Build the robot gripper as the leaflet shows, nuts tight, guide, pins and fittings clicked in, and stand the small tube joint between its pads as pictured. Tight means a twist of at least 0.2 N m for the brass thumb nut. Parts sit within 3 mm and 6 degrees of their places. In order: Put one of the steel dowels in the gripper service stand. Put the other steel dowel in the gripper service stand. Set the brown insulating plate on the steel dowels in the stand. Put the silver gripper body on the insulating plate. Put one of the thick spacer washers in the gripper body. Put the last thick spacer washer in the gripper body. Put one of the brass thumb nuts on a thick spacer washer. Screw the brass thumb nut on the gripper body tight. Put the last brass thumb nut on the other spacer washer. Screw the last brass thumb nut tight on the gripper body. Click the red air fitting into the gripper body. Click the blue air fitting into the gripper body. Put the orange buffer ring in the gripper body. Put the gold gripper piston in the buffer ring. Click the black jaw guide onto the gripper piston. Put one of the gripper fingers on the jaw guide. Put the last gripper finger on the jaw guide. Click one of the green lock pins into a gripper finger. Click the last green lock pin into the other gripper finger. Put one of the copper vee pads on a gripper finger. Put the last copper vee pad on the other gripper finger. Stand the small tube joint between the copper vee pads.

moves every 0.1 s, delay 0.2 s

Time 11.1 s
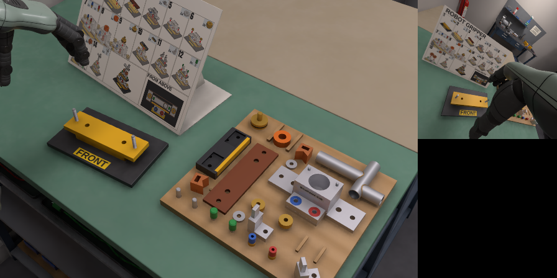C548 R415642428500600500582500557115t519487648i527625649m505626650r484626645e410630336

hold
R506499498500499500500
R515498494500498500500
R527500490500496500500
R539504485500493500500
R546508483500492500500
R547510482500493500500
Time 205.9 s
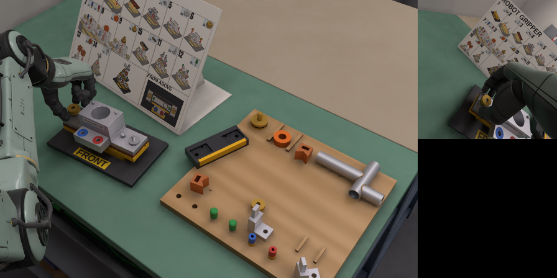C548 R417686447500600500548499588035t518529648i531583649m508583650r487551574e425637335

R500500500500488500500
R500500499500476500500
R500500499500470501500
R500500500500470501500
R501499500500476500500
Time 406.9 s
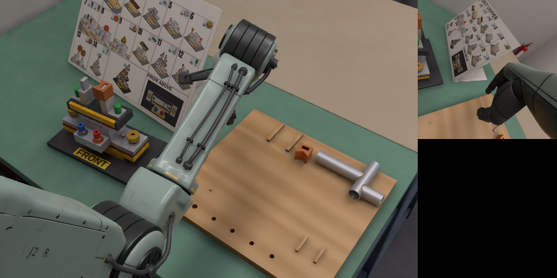C548 R504670427504600501497499600025t519526649i519586650m508553589r487548580e462637327

R539516497499517495500
R539516497499518495500
R539517497499517494500
R539517498498517494500
R537518498498517495500
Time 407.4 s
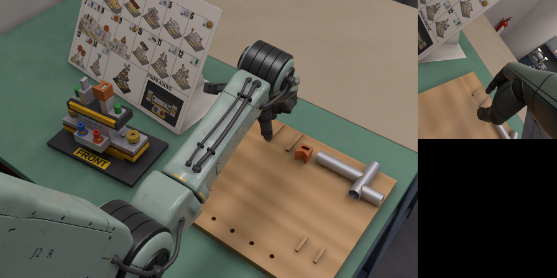C548 R526679424512599496529500596025t519526649i519586650m508553589r487548580e465636328

R531518499499514496500
R523516499499510496500
R512509499
hold
R499500500
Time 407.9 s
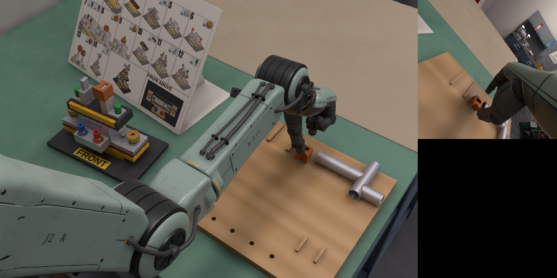C548 R544688422516598489554500584025t519526649i520586650m508553589r487548580e470632332

hold
hold
hold
R497507502500501500500
R493513503
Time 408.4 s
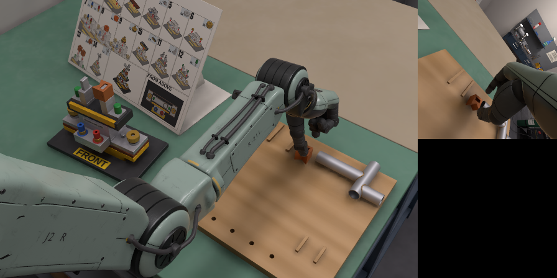C548 R545689422518598489555500584025t519526649i520586650m508553589r487548580e470632332

R494516502
R498516501
R500510500500500500500
hold
hold
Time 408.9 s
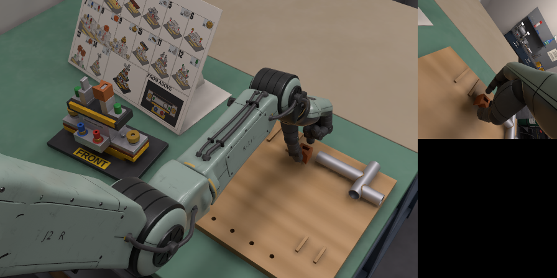C548 R543696423517598488556500583025t519526649i520586650m508553589r487548580e469632333

Rt500503500i501495500
Rt500505500i501493500
Ri501493500
Rt500504500i500493500
Rt500504500i500493500
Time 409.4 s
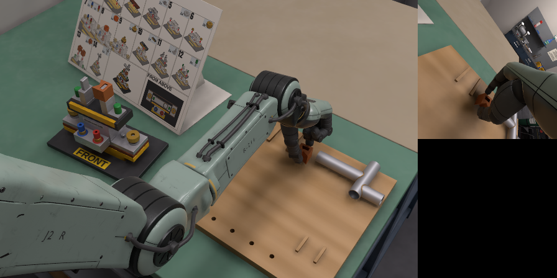C548 R543696423517598488556500583020t520528649i520582651m508553589r487548580e469632333

Rt500504500i501493500
Rt500504500i500498499
Rt500504500
Rt500502500i501495499
Rt500505498i501490498m500500498r500501498
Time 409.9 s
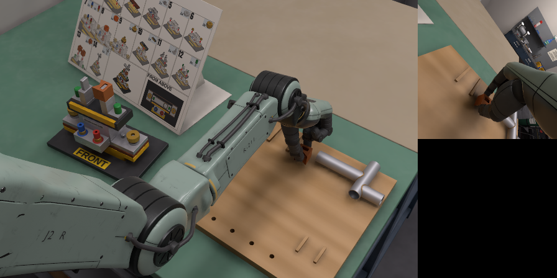C548 R543696423517598488556500583010t520534649i521574651m508553589r487548580e469632333

Ri501491498m500500496r500500496
hold
Rt501507499i501494499m500500496r500500497
Rm500500496r500500497
Rm500500496r500500497
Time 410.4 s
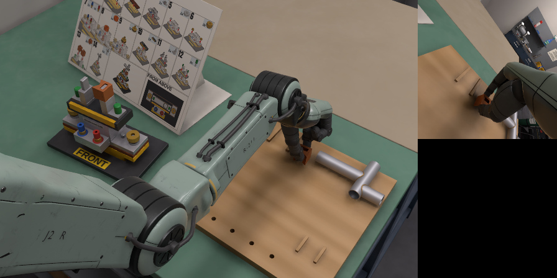C548 R543696423517598488556500583009t519534648i521571650m508553586r487548576e469632333

Rm500500496r500501497
hold
R500499500
R500497500m500500499r500501498
R500494501
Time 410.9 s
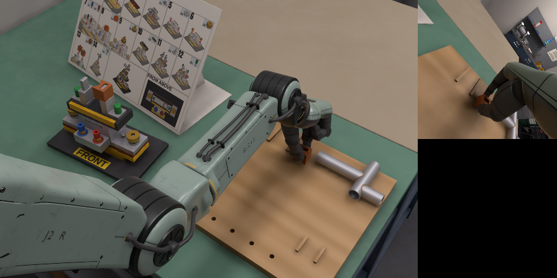C548 R543696423517598489556500583009t520534649i521571651m508553580r487549572e469632333

R500490501
R495487500500498500500
R487484501500495500500
R476481503500491500500t501507498i501493498m500500499
R465478505500486500500t500509498i501491497m500500498r500501499
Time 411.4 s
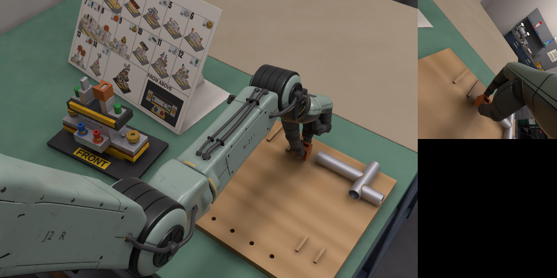C548 R542692423518598489555500584009t520534649i521572651m508553579r487550570e469633332

R457478505500483500500t501510498i502490497m500500497r500501498
R455478505500482501500t501511497i502489496
R455479505500482501500t501513497i502488496m500501499
R456479505499482501500m500501499
R456479505499481501500
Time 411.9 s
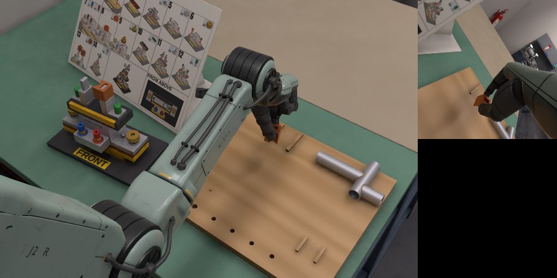C548 R523681426521598494531499595009t520535649i522571650m508553577r487551568e461638327

R455479506500481501500
R455479506500482501500
R455479506500482501500
R456479505500482501500
R456479505500482501500
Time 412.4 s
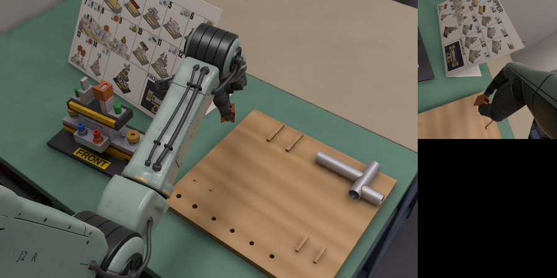C548 R499670430522598502497499600009t520535649i522571650m508554576r487551568e455640326

R456479506500482501500
R456479506500481501500
R456479506499481501500
R455478506499482501500
R455479506500482501500
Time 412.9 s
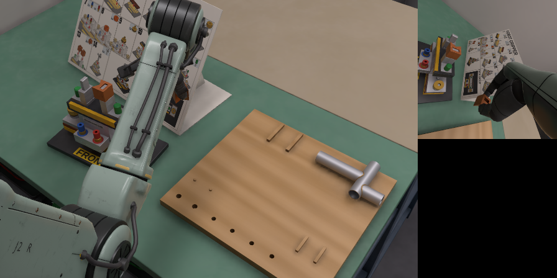C548 R475658433520598510463498593009t520535649i522571650m508554576r487551568e452639329

R456480505500482501500
R456481505500482501500
R456485506500481502500
R457492506499481502500
R457501506499482501500
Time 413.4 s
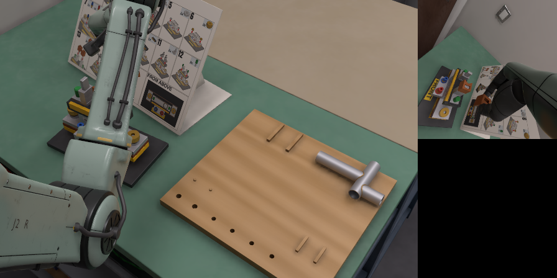C548 R450647437516598516434499575009t520535649i522571650m508554576r487551568e448636337

R464509505500485501500
R476516503501490501500
R488514502501495501500
R496507500
Rt502513496
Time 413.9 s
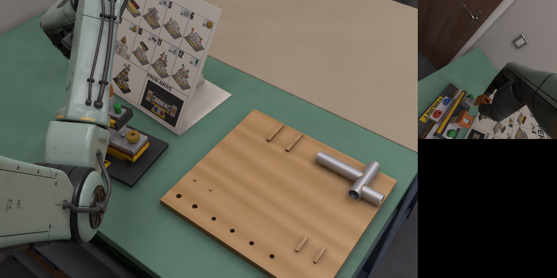C548 R429650440509598519415498552009t520535649i522571650m508554576r487551568e443633342

hold
hold
R500501499
R501503498500499500500
R501504498
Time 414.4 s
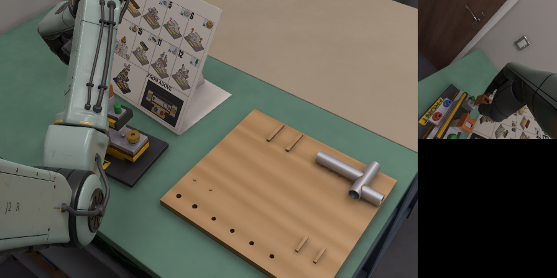C548 R428651440508598520414497551009t520535648i522571650m508554576r487551568e443634341

R500504499
R500503500
R500503500
hold
hold
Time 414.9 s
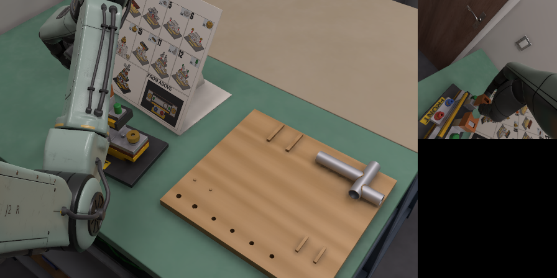C548 R429654439508598519414497550009t520535648i522571650m508554576r487551568e443634340

hold
R500508500
R500517500
R500514500
R500506500t501510498i501491498
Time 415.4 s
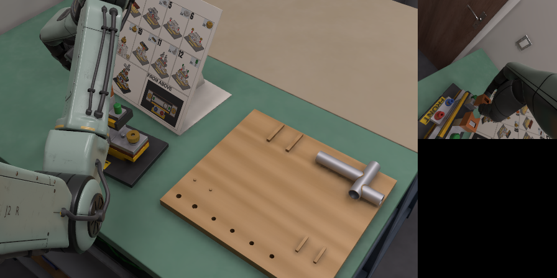C548 R429656440508598520414497550009t520535648i522571650m508554576r487551568e443635340

Rt500503499i500497499
Rt500499500i500500499
Ri500501500
Ri500501500
Rt500499500i500501500
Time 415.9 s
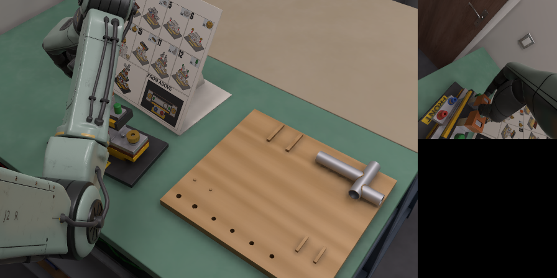C548 R429660439508598520414497550010t520534648i521572650m508554576r487551568e442635338

Rt500497500i500503500
Rt500493500i499508500m500498503r500499503
Ri499509500m500499505r500499506
Rt500497500i499506500m500499509r500499506
Rm500501506r500499507
Rt499498501m500500503r500499506
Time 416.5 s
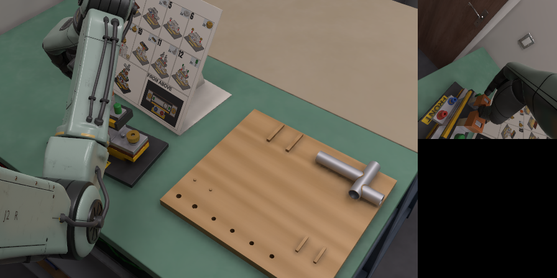C548 R429660440508598520414497550019t520528648i521580650m508553579r487550571e442635338

Rm500500503r500499504
Rm500500503r500499502
Rt500498500
Rm500500503
Rt501498500
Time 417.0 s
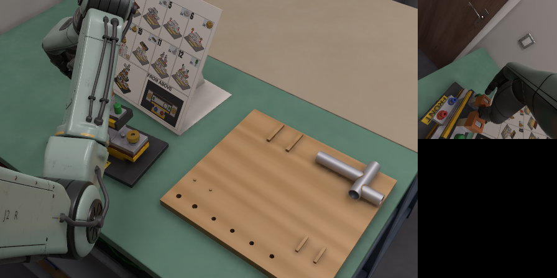C548 R429659440508598520414497550021t519528649i520582650m508553586r487549579e442635338

hold
R499499500
R498497501
R499492501
R500487500t500498500i499502500
R501482500t500495500i499506500
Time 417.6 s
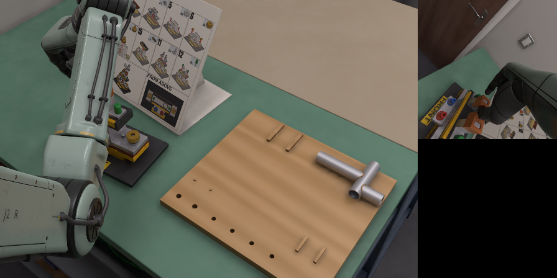C548 R428659440508598519414497550022t520526649i520582650m508553589r487548580e442635339

R503479499500501500500t500492500i499509500
R513481497499505500500t500490500i500510500
R526487495498509501500t500489500i500510500
R539496492497513502500t500489500i500510500
R547504489497517502500t500489500i500511500
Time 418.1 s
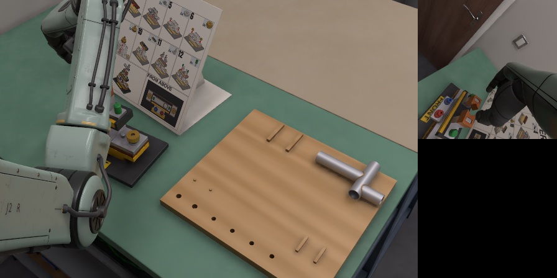C548 R432649439509598519416497555037t519517649i520593650m508553589r487548580e443634341

R550510489497518502500t500489500i500511500
R550513489497517502500t500489500i500511500
R550515489497517502500t500489500i500510500
R550515489497517503500t500490499i500510499
R550515489497517503500t500492499i500508499
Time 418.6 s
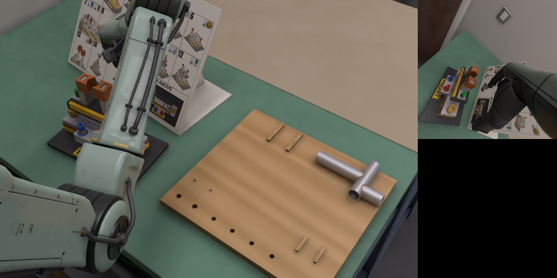C548 R458653432509599510437497578064t519499649i519611651m508553589r487548580e451636335

R550515489498517502500t500496499
R550515489498518502500t500499500i500502500
R549515488498518503500t500501500
R549515488499517503500
R551515489499517502500
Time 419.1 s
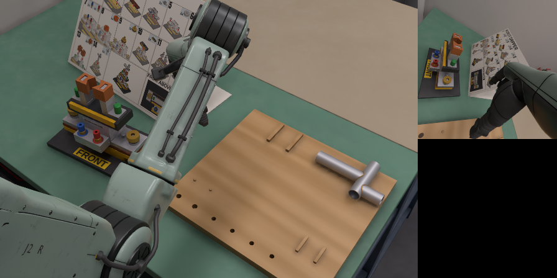C548 R485661426504600503466498594078t519490648i519622649m508553589r487548580e458638328

R551515489499517502500
R550515489499517503500
R550515489500517503500
R550514489500517503500
R550515488500518503500
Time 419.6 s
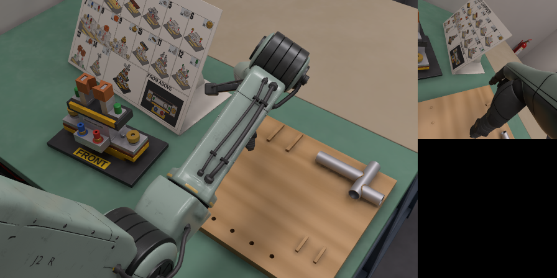C548 R513670419498600501499499600077t519490648i519621650m508553589r487548580e466637325

R550515488500518503500
R550515488501517503500
R550514488501517502500
R550514488501517502500
R550515488501517502500
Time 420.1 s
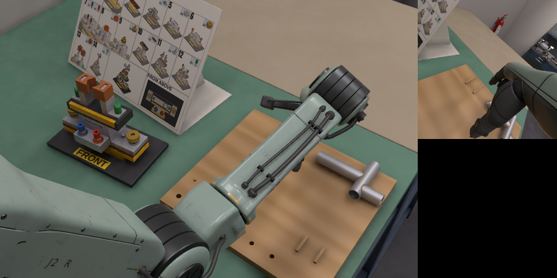C548 R540678412490599503531500595077t519490648i519621650m508553589r487548580e476634323

R550516488502517502500
R547516489502517502500
R538515491502514501500
R527514494501509500500
R513508498500505500500
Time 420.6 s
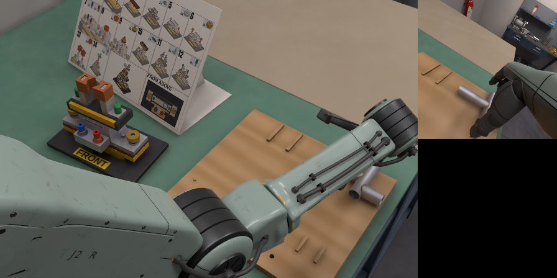C548 R567687405486599509559501580077t519490648i519621650m508553589r487548580e488627324

hold
hold
hold
hold
hold
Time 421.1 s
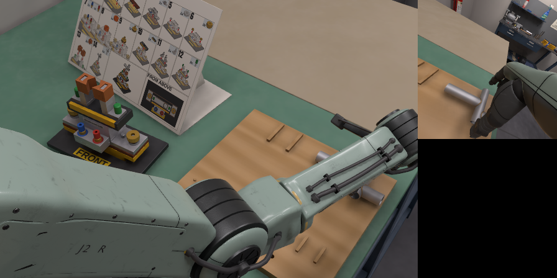C548 R572690404486598511565501576077t519490648i519621650m508553589r487548580e493623324

R499509501501498499500
R499517501501497499500
R499519500
R500515500
R500509500
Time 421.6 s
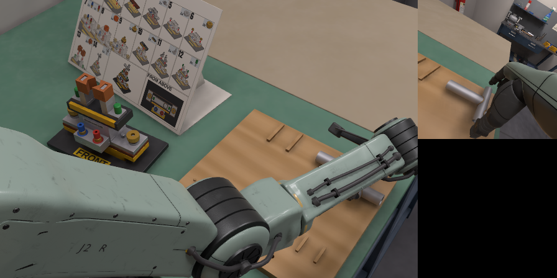C548 R571695404487599511562500578077t519490648i519621650m508553589r487548580e493623325

hold
hold
Rt500504500i500499500
Rt500507500i500496500
Rt500507501i500497500
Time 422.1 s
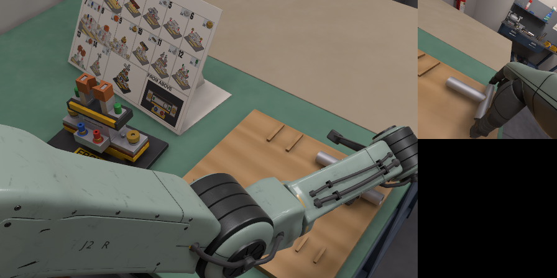C548 R572698404487598511562499578077t519491648i519620650m508553589r487548580e494622325

Rt500506501i500505499
Rt500502500
Rt500508501i500499500m500500499r500500499
Rt500509501i500495501m500500497r500501497
Rt500509501i500494501m500500496r500500497
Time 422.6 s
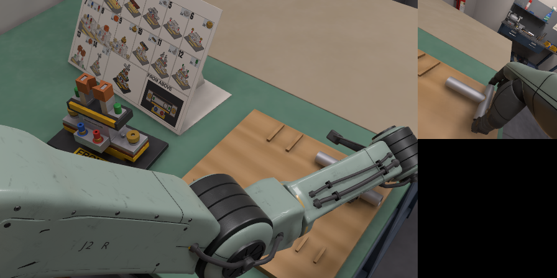C548 R571698404487599511562499578068t519499649i519618650m508553589r487548579e494622325

Rt500510501r500501497
Rt500512501i500496501m500500498
Rt500513501i500495501m500500498r500501498
Rt501514501i500494501
Ri500491502
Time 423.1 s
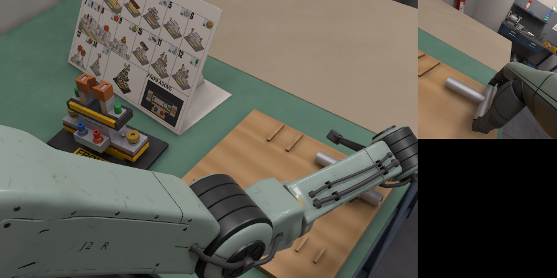C548 R571698404487599511563499578063t519501649i520614652m508553585r487549575e494622325

Rt501513501i500488502m500500499r500500499
Rt501513500i501486502
Rt501515500i501485502m500500498r500500499
Rt501518500r500500499
Rt501521501i500487502r500500499
Rt501522501i500486502m500500499r500500499
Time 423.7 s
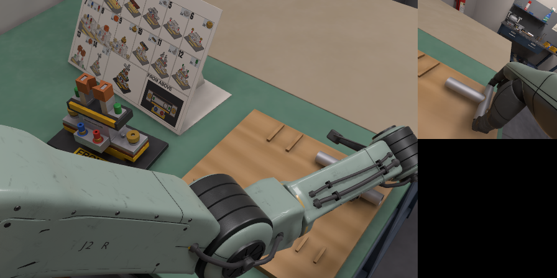C548 R572698404487599512562499578063t519501649i520613652m508553582r487550574e494622325

Rt501523501i500484502r500500499
Rt501524500m500500499
Rt501525500i500482502r500500499
Rt501519501i500486502
Rt500506501i500495501
Rt500499500i500501500r500500501
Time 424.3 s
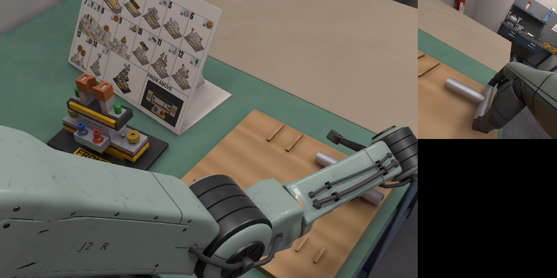C548 R572698404488598512563498578062t519502649i520613652m508553580r487550572e494622325

hold
Rt501500500i500502500
Rt500499500
Rt500497500i500502499
Ri500503499
Rt500498500
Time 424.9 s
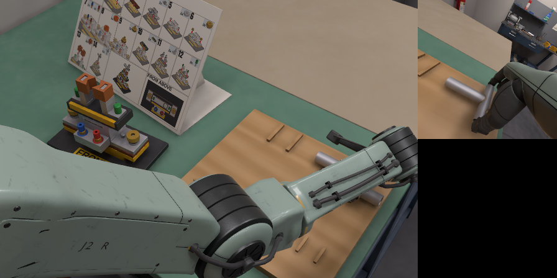C548 R572698404487598511562499578066t519498649i520614652m508553580r487550572e494622325

Ri500504499
Rt500501500i500505499
hold
Rt500500501m500500501
Rt500495500i500503499m500500505r500499504
Rt500495500i500503499m500500507r500499505
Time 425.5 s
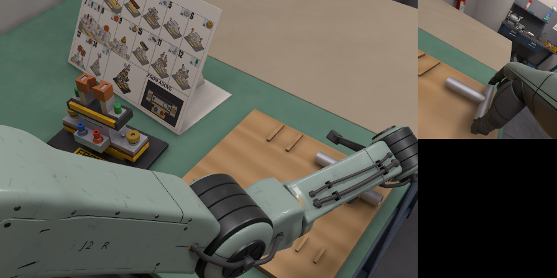C548 R571698404487599511562499578070t519497649i520618651m508553580r487550572e494622325

Ri500503499m500500506r500499505
Rt500499500m499500504r500500503
Rr500500502
Rm500500501
Ri500499500r500500501
hold
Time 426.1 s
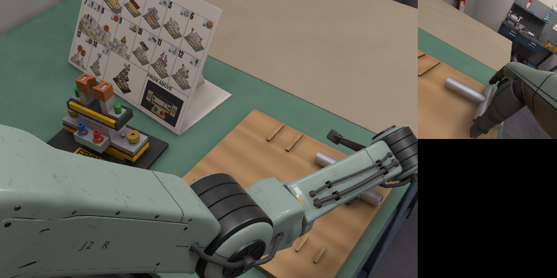C548 R572698404487599511562499578077t519491649i520622649m508553589r487549579e494622325

R500499500
R500493500
R499487500
R499485500
R500486500
R500491500
R500497500
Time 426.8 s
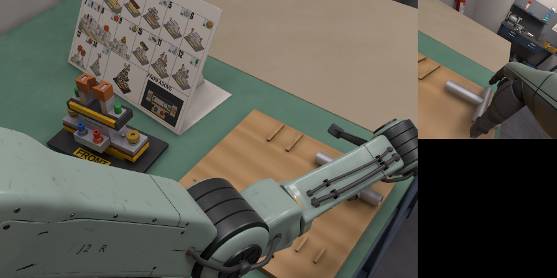C548 R571694404487599511563499578076t519491649i520621649m508553589r487549580e493623324

hold
hold
R499507499
R499513499
R499515499
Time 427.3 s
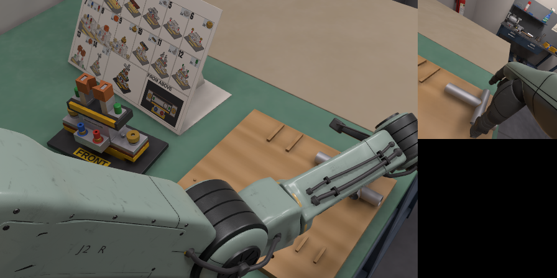C548 R571691404487599511562499578076t519491649i520621649m508553589r487549580e493624324

R499512499
hold
R500501500
hold
R500500500t500501500i499496501
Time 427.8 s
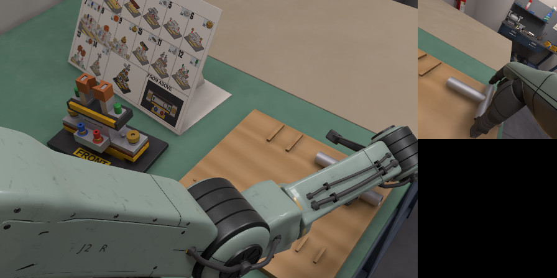C548 R571698403487598511562500578077t519491649i520621649m508553589r487549580e493623324

Rt500505500i499493501
R500500500500500501500
Rt500504500i500496500
Rt500504500i500497500
Rt500504500i500497500
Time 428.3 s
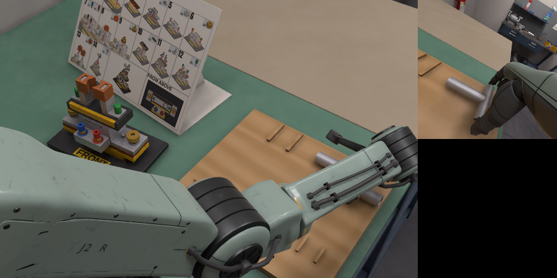C548 R571698403486598511562500578069t519496649i519614650m508553589r487549580e493623325

Rt500504500i500502500
Rt500504500
Rt500505501i501494501
Rt501519501i502478501m500500497r500500497
Rt502533499i503464499m500500496r500500496
Rt502538497i503463498
Rt502540496i502464497m500500496r500500497
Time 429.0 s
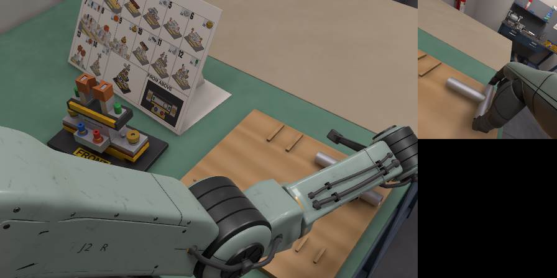C548 R571697403486598511562500578060t519502649i520611651m508553588r487549579e494623325

Rm500500496r500500497
Rt502537497m500500496r500500497
Rm500500496r500501497
Rm500500496r500501497
hold
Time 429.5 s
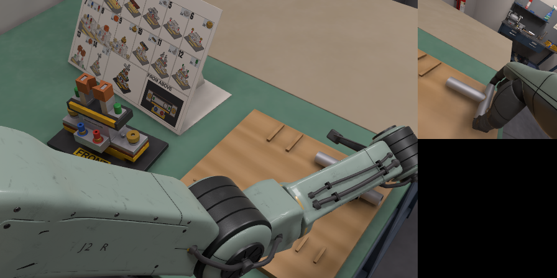C548 R571698403486598511562500578057t520503649i519607650m508553582r487549573e494623325

R500497500i503467498m500501497r500501497
R500494500
R500492500
R500489500r499501499
R499484500
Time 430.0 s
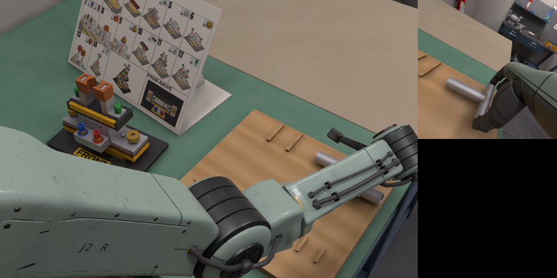C548 R571697403486598511562500578058t520503649i519607650m508554576r487550569e493623324

R500481500
R500487500
hold
hold
R491491502499498498500
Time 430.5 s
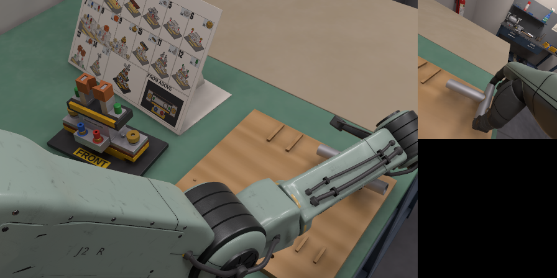C548 R571689403486598511563500578058t520503649i519607650m508554576r486551568e492624324

R481482504498494495500
R469478507497491492500
R461477509496488490500
R457478509495487488500
R456478509496487488500
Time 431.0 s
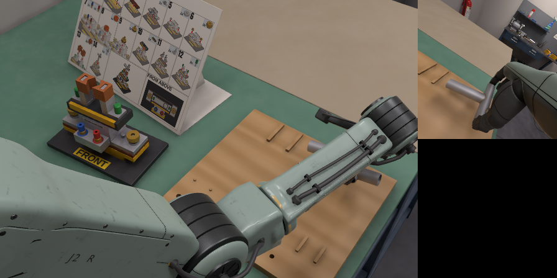C548 R564683405493599508556498583058t520503649i519607650m508554576r486551568e485629323

R456479509497486488500
R456478509497486488500
R456478509498486488500
R456478509499486488500
R456479509499487488500
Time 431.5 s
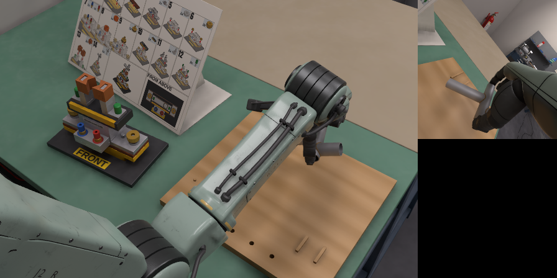C548 R541672410516599502533493594058t520503649i519607650m508554576r486551568e468639320

R456479509500487488500
R456480508501486488500
R457480507501486488500
R457479507502486488500
R457479507503487489500
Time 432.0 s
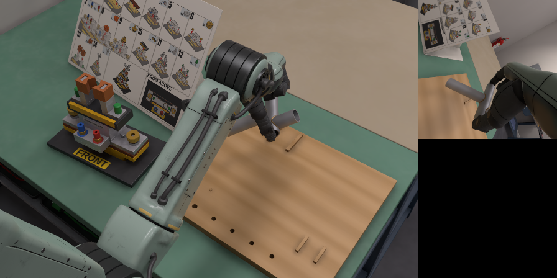C548 R518660415539592508506489599058t520503649i520607650m508554576r486551568e455644315

R458480507503487489500
R458480507504486488500
R458480506505486489500
R459480506506487489500
R459480506506487489500
